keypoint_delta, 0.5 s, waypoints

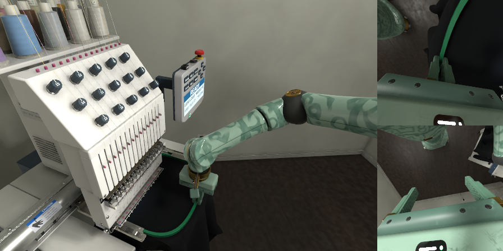R 602 49 513, 0 100 0, -100 0 -8, 110. L 38 600 457, 0 100 0, -92 0 40, 8. Camera 1591, 1 55 83, 100 -2 0

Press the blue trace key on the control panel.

R501500500499500500499500500 L503495499480500509515501494
